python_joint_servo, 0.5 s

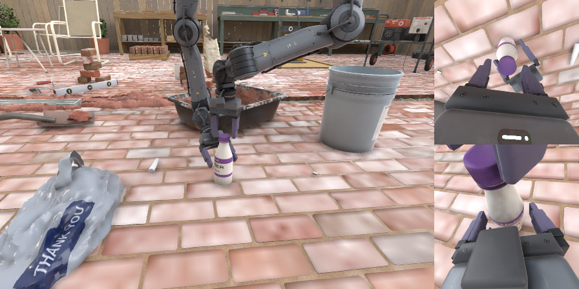R joints -3 9 -97 24 55 20 58, 185 -95 87, 67 56 -49, 64 -77 0, 94. L joints 18 1 -78 73 -52 -68 -63, 192 -89 202, 0 0 -100, -18 -98 0, 64. Torso joints 15. Base. Camera 944 49 522, -88 -19 -43, -22 98 1
right.servo_j([-0.061, 0.164, -1.695, 0.417, 0.956, 0.350, 1.017])
right.gripper.move(0.094)
left.servo_j([0.309, 0.017, -1.369, 1.273, -0.906, -1.182, -1.092])
left.gripper.move(0.064)
torso.move(0.015)
base.move(0.000, 0.000, 0.000)

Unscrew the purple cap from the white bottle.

right.servo_j([-0.062, 0.065, -1.544, 0.277, 0.874, 0.483, 0.956])
left.servo_j([0.327, 0.007, -1.414, 1.226, -0.846, -1.136, -1.115])
